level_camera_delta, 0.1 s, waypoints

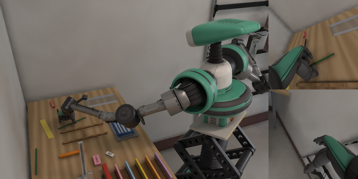R 586 748 1636, 0 100 0, -78 0 63, 96, tips 15 -12 123, 21 106 124, 4 106 125, -13 107 122, -28 104 102. L -352 883 1166, 14 98 12, 64 0 -77, 12, tips 17 -28 106, 18 -66 107, 6 -43 74, -10 -40 66, -22 -39 60. Base. Camera 901, 0 50 87, 100 -1 0

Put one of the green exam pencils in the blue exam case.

R500500500 L499512501500501499501t500499501i500500500m500499500r500501500l500500500 B500500500
